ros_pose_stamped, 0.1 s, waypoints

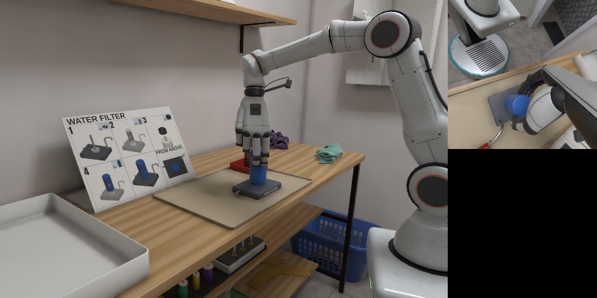R 537 -211 956, 11 -37 -92, -28 88 -39, 61, tips 21 24 177, 34 106 178, 9 106 178, -14 57 94, -30 55 84. Base. Camera 283 806 1240, 34 -91 -25, -94 -35 2
pose: {position: {x: 0.5366, y: -0.2108, z: 0.9561}, orientation: {x: -0.150, y: 0.969, z: -0.196, w: 0.025}}
gripper: {position: 0.0612}
thumb: {thumb_x: 0.0209, thumb_y: 0.0235, thumb_z: 0.1769}
index: {index_x: 0.0337, index_y: 0.1061, index_z: 0.1779}
middle: {middle_x: 0.0092, middle_y: 0.1059, middle_z: 0.1776}
ring: {ring_x: -0.0139, ring_y: 0.0572, ring_z: 0.0937}
little: {little_x: -0.0304, little_y: 0.0554, little_z: 0.0843}
base: {forward: 0.0000, left: 0.0000, turn_left: 0.000}

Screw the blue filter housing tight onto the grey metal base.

pose: {position: {x: 0.5366, y: -0.2110, z: 0.9560}, orientation: {x: -0.119, y: 0.973, z: -0.198, w: 0.021}}
gripper: {position: 0.0435}
thumb: {thumb_x: 0.0228, thumb_y: 0.0406, thumb_z: 0.1739}
index: {index_x: 0.0327, index_y: 0.1001, index_z: 0.1770}
middle: {middle_x: 0.0092, middle_y: 0.1000, middle_z: 0.1762}
ring: {ring_x: -0.0139, ring_y: 0.0572, ring_z: 0.0907}
little: {little_x: -0.0294, little_y: 0.0559, little_z: 0.0818}
base: {forward: -0.0001, left: -0.0003, turn_left: 0.000}
